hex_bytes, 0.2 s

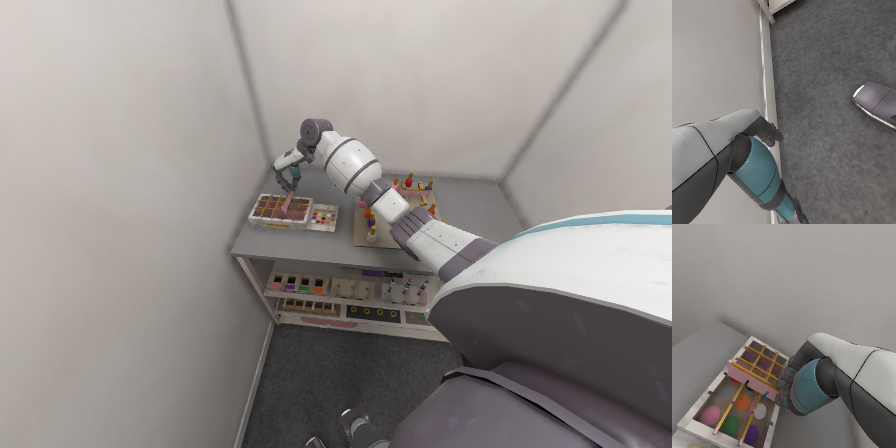R -179 567 695, 0 100 -1, -99 0 16, 0, tips 21 49 153, 30 69 155, 5 70 154. L -333 1269 -234, 4 84 -54, 37 -51 -78, 119, tips 22 14 152, 30 -130 154, 6 -130 154. Base. Head -32 49. Camera 1540, 0 75 66, 100 0 0

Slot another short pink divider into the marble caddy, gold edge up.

81888C88A80780979CFFF800800800800800800800800800800800800800800800000800800800800800800800800800800800800800800
